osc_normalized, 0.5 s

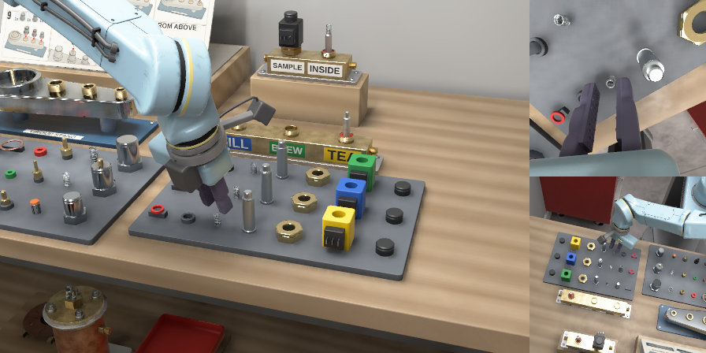R 440 -367 48, 29 -12 -95, -38 -92 0, 18. Camera -237 -680 496, 82 31 -49, 34 -94 -3

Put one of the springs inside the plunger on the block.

[0.003, 0.005, -0.066, 0.000, 0.000, 0.000, 0.49]
